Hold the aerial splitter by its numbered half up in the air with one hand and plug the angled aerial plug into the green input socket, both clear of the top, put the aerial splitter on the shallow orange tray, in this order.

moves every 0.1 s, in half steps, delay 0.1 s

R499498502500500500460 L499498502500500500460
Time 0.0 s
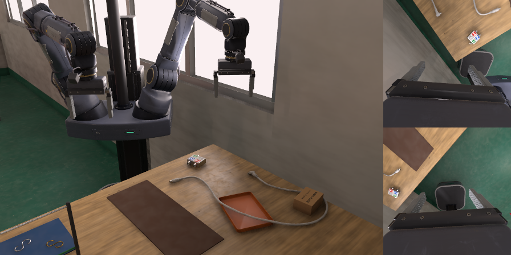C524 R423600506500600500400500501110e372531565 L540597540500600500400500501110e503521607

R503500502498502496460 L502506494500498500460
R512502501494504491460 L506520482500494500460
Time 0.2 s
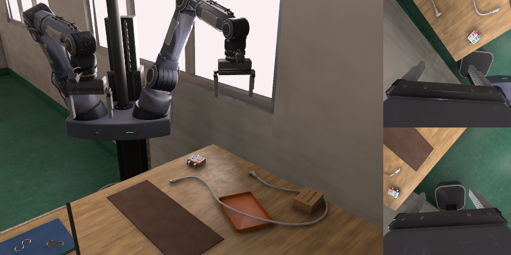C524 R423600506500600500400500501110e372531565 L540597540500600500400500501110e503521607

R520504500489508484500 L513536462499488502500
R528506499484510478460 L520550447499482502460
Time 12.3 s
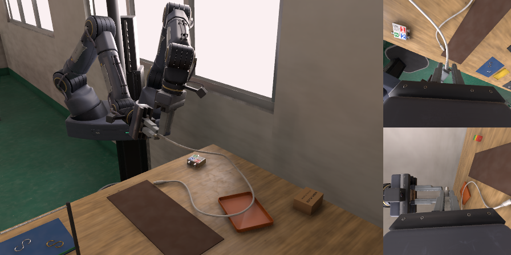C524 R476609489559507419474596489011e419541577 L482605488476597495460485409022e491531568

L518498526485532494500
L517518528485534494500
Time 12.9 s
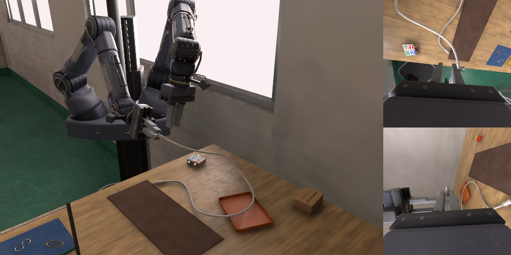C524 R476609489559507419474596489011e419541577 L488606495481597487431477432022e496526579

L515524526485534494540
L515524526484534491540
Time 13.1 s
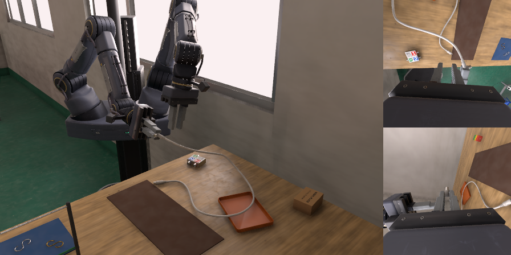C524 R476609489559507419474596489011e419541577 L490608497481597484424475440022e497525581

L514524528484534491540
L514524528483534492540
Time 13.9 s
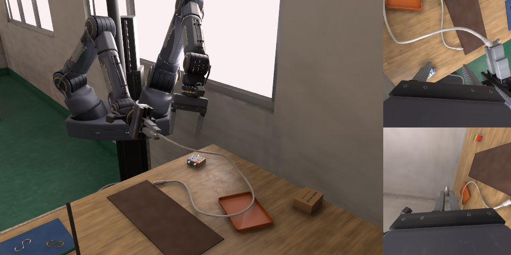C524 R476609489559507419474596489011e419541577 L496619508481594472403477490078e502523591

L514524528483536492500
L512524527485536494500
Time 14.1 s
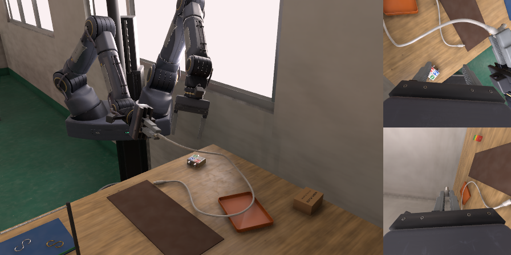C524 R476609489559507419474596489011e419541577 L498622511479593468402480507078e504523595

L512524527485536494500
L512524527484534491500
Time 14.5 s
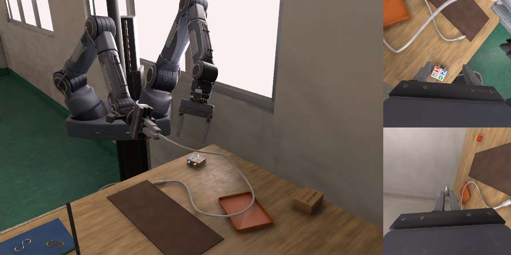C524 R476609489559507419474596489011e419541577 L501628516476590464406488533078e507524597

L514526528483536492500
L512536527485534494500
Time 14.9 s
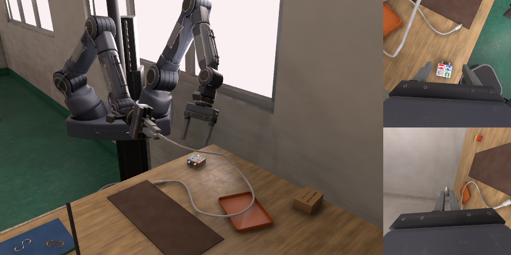C524 R476609489559507419474596489011e419541577 L504633521471587461416496553078e510525597

L501540508
L498520503
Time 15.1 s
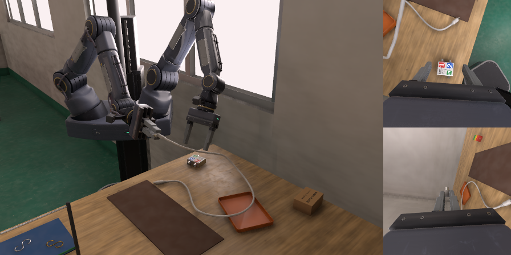C524 R476609489559507419474596489011e419541577 L505638522470586460420499560078e513528596

hold
L499498502
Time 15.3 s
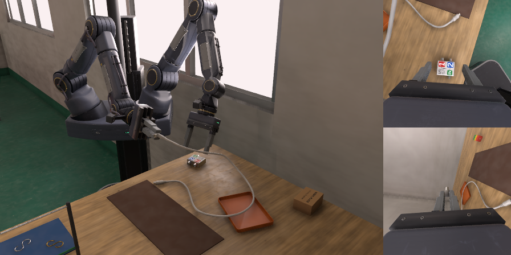C524 R476609489559507419474596489011e419541577 L505641523470586460420500560078e514529594

hold
hold
hold
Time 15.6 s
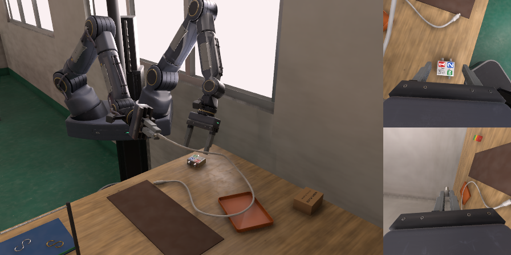C524 R476609489559507419474596489011e419541577 L505641523470586460420500560078e514529594

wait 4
L496508499501500498500
L494520495
L494530491
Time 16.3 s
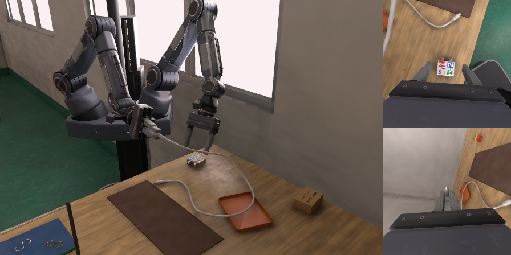C524 R476609489559507419474596489011e419541577 L505642523470587460420500560078e515529594

L493534490
L493530492
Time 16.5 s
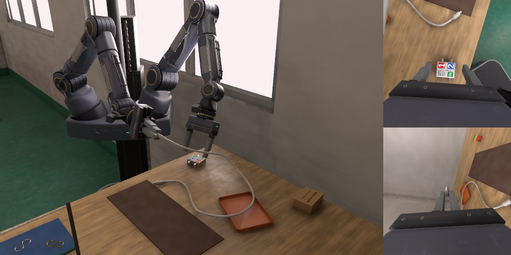C524 R476609489559507419474596489011e419541577 L504645521470587461420500560078e516531591

L494526495
L495520496
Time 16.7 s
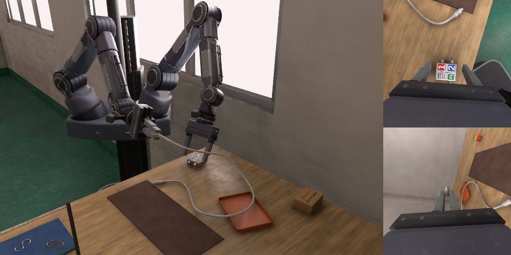C524 R476609489559507419474596489011e419541577 L503650520470587460420500560078e519534588

L497514498
L497506500
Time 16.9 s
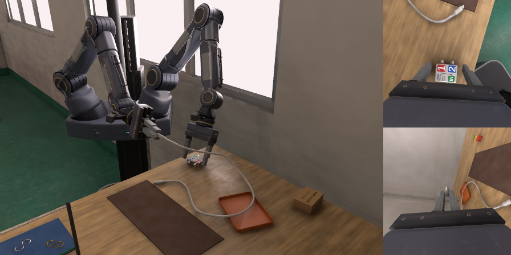C524 R476609489559507419474596489011e419541577 L503651520470587460420500560078e520535587

hold
hold
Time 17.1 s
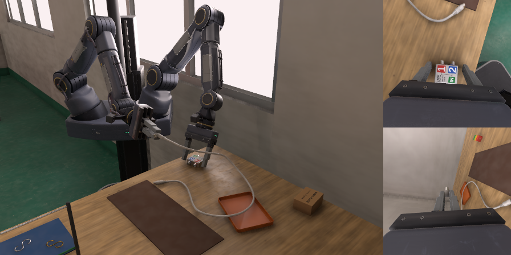C524 R476609489559507419474596489011e419541577 L503652520470587460420500560078e520536586

L499498502500500500460
L499498502500500500460
L497498500500500500460
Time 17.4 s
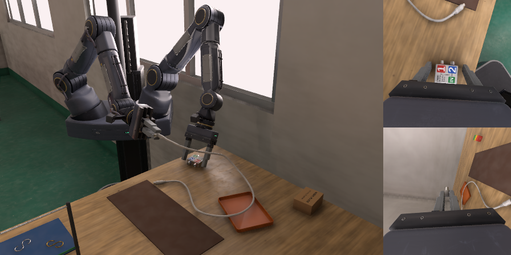C524 R476609489559507419474596489011e419541577 L503652520470587460420500560078e520536586

hold
L499498502501500498460
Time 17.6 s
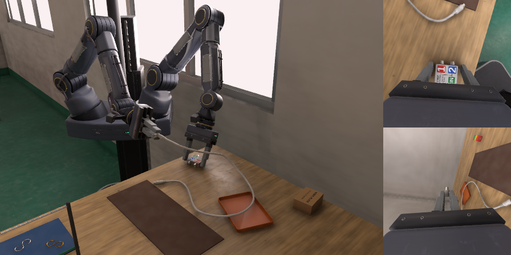C524 R476609489559507419474596489011e419541577 L503652520470587460420500560061e520536586

L499498502501500498460
L499498502500500500490
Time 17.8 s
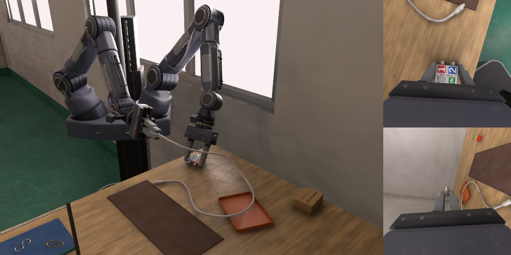C524 R476609489559507419474596489011e419541577 L503652520470587461420500560054e520536586

L499498502500502500490
L499498502498502499490
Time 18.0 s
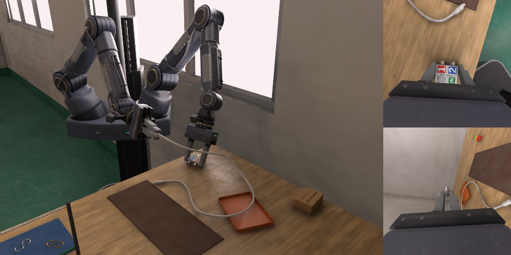C524 R476609489559507419474596489011e419541577 L503652520470587461420500560054e520536586

hold
hold
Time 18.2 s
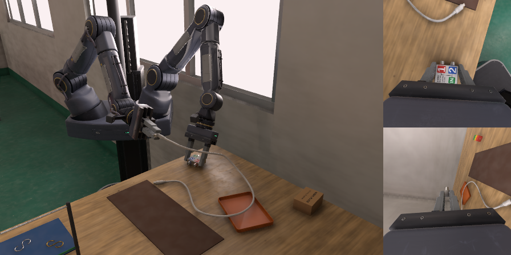C524 R476609489559507419474596489011e419541577 L503652519470587461421500561054e520536586

hold
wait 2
L499480502
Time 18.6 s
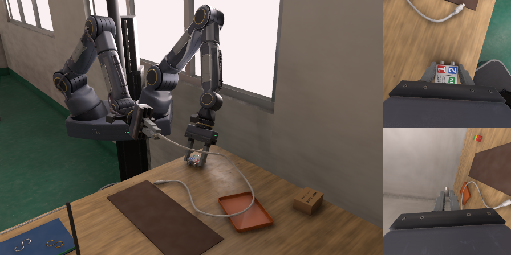C524 R476609489559507419474596489011e419541577 L503652520470587461420500561054e520536586

L499460502
L499434502500500500500
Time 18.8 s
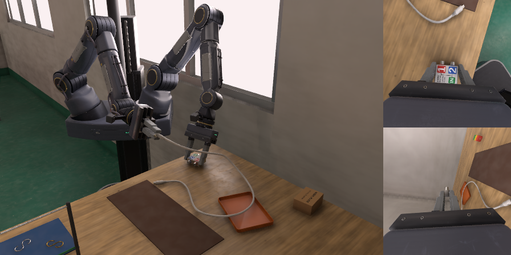C524 R476609489559507419474596489011e419541577 L503649520470587461420500561054e518533588

L498416503
L499408502
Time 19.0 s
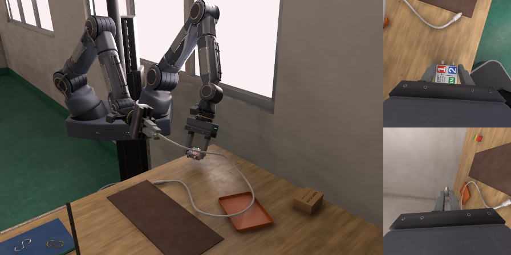C524 R476609489559507419474596489011e419541577 L503643520470587461420500560054e516531590

R499498504500498500500 L499406502
R505496514500494500500 L497408500
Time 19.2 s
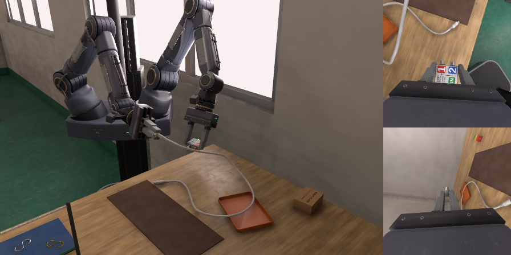C524 R476609489559507420474596489011e419541577 L503631520470587461420500560054e509525598

R508494526500492497500 L497410500
R514490541501486496500e496490509 L499410502
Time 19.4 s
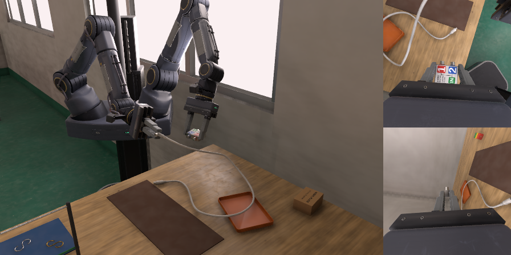C524 R477608492561507421474596489011e419540577 L503622520470587461420500560054e505522603

R522486551501482496500 L499410502499498502500
R526486559500480497500 L498408499499492504500
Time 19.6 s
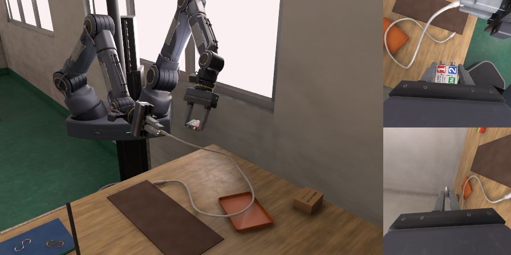C524 R479608495565507424476596488011e418540578 L503615520470587461420500560054e504521605

R526488559498478496500 L498416493498486506500
R524486558499478494500 L498434486497478510500
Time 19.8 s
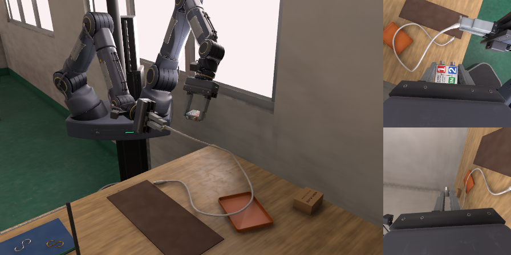C524 R482607501570506429478596486011e417538579 L503606519470586459418499557054e502520610

R524486558501478496500 L498458483496472515500
R524486558501478496500e491490508 L499480482495468516500
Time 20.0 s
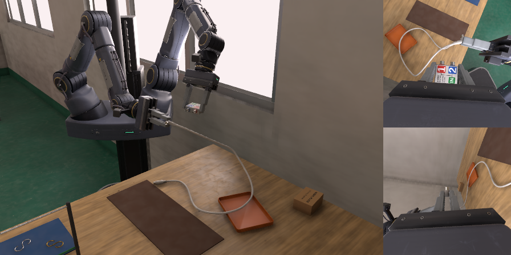C524 R484605507576504435481597484011e416537580 L503600518471585456413496550054e500519613

R522486557500478497500 L500488483494468515500
R524486558500478497500 L500492483494466515500
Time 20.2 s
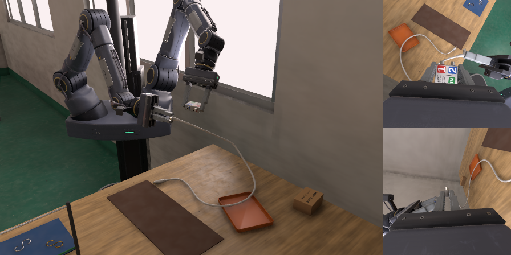C524 R487604513581504441483597483011e415536580 L503598515471582451409492540054e500519614

R524488558501480496500 L499492484495466516500
R523488560501480496500 L499492484495468516500
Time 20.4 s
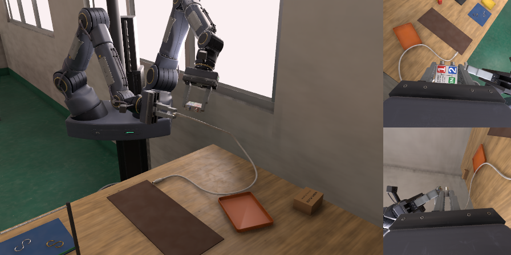C524 R490603521586503448486597482011e413534581 L504597513473579445404485525054e499519615

R521486558499480494500e497494508 L500492483494468515500
R522486557499478494500e501496508 L500492483494468515500
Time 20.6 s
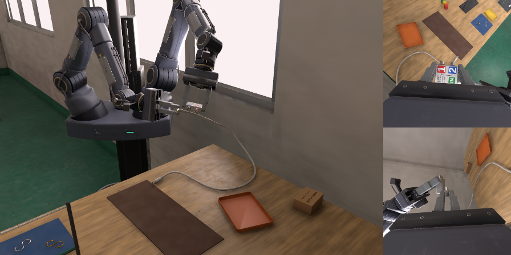C524 R492602525588502453488598481011e413534582 L504597512475577441403482517054e499519615

R523486552501478496500 L500492483495468516500
R520486527500484497500 L501490486495468516500
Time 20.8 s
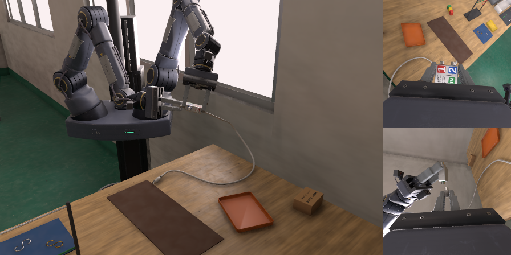C524 R495600532592500462492598481011e412533583 L504596509478574436403475504054e499519615

R516486499500490497500 L500492490495468516500
R509490484 L496496505496478509500
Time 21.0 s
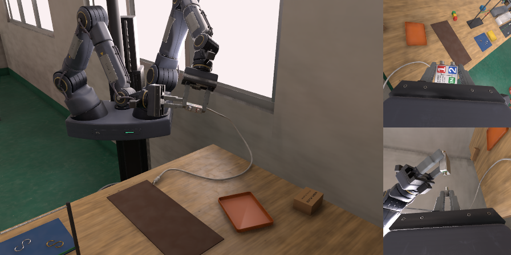C524 R497599532594499465493598480011e412533582 L504595508482572433405469493054e499519616

R504494485500498500500 L494500518498488503500
R499496494 L494502518499496502500
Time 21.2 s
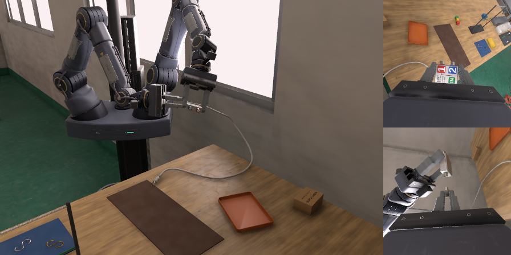C524 R498598531594499466494598480011e412533581 L504596508483571431406468489054e498519617

hold
hold
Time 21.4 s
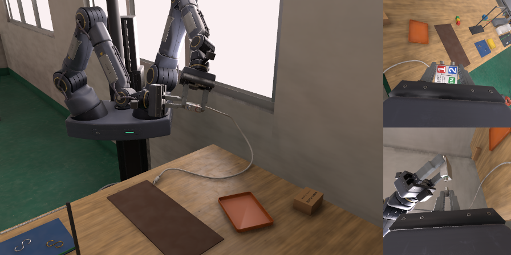C524 R498598530594499466493598480011e412533581 L504596510484570431406467488054e497519619

L499498502
hold
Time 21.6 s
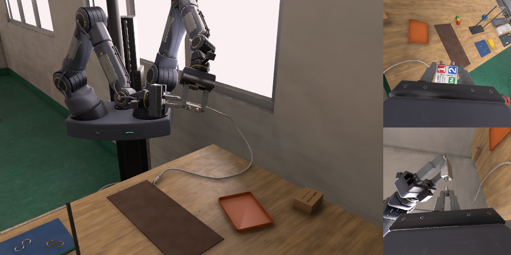C524 R498598530594499466493598480011e412533581 L504596510484570431406467488054e497519618

hold
hold
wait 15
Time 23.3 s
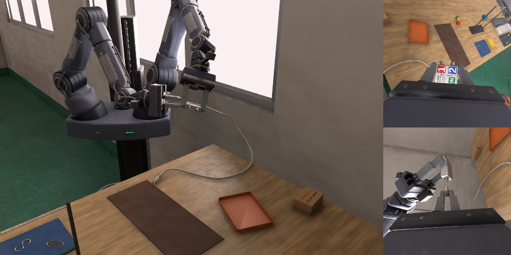C524 R498598530594499466493598480011e412533581 L504596510484570431406467488054e497519618

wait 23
R498498499
R499496494
R500496490
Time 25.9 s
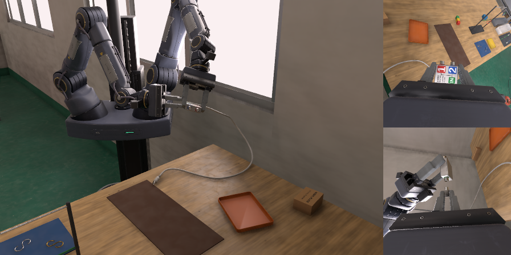C524 R498598530594499466493598480011e412533581 L504596510484570431406467488054e497519618

R500496490
R499496492
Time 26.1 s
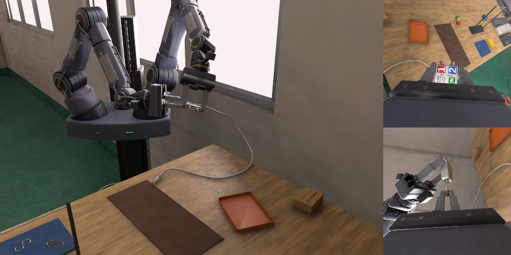C524 R498598528594499466493598480011e411534580 L504596510484570431406467488054e497519618

R499496494
R498496496
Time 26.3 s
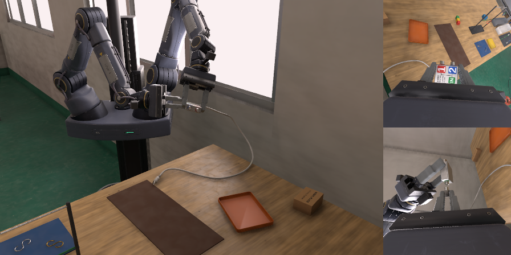C524 R498598527594499466493598480011e411534579 L504596510484570431406467488054e497519618

R500498497
R500498497
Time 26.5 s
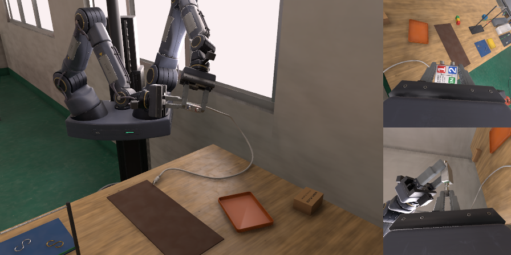C524 R498597527594499466493598480011e411534579 L504596510484570431406467488054e497519618

R500498497
R498496496
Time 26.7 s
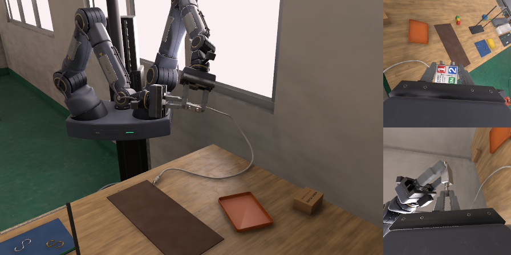C524 R499598526594499466493598480011e411534579 L504596510484570431406467488054e497519618

R498496493 L498498503503502500500
R498496489
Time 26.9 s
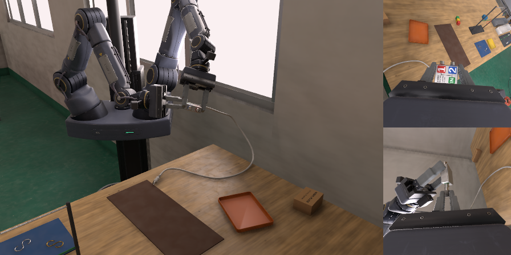C524 R499597526594500467493598480011e411534578 L504596510484570431406467488054e497519618

R499496484501504498500
R500494480
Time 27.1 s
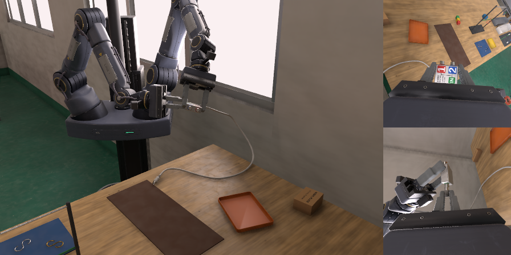C524 R499597526594499467494598480011e411534578 L504596509484571431406467488054e498519618

R501492476500506500500 L493500510504504501500
R500492473498506499500
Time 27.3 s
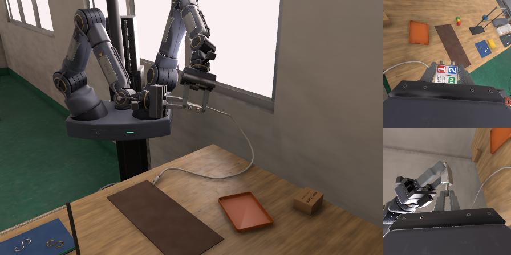C524 R499597525594499467494598480011e411535578 L504596509485570431406468488054e498519618

R500492470 L489504514506506502500
R501492468501508498500e508506499 L490504517506506502500
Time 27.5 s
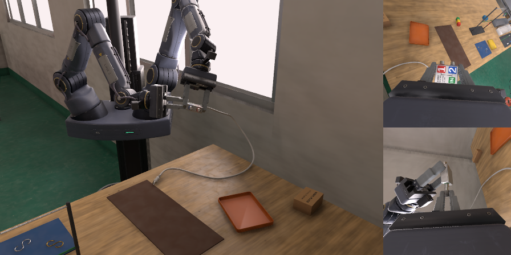C524 R499597524595499467494598480011e411535577 L505595508485570431406468488054e498519617

R500492470
hold
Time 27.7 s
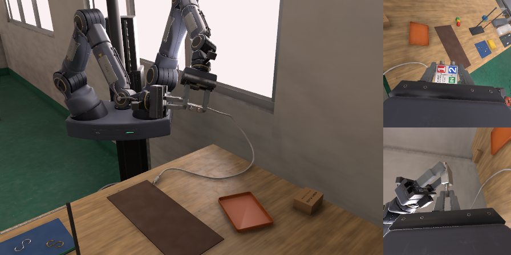C524 R500597523595499467494598480012e411535577 L505595508484570431406468489055e498519617

R498492476498508499500
R496494485
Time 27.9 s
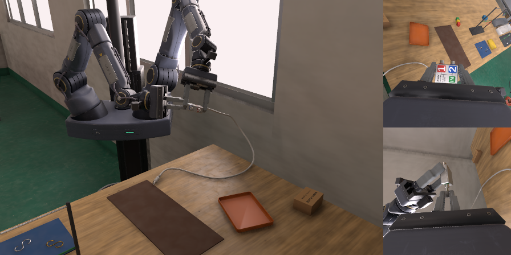C524 R500597523594500467494598480012e411535577 L505595508484570431406468489054e498519617

R495496496498506499500 L488504519504504501500
R495496504501502498500 L491502518502500501500
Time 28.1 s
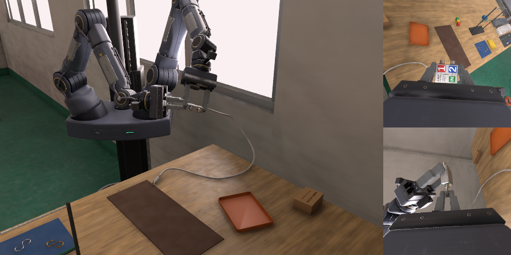C524 R499597523594499467493598480012e411535578 L505595508484571431406468489054e498519617

R497496508
R496498509 L496500512
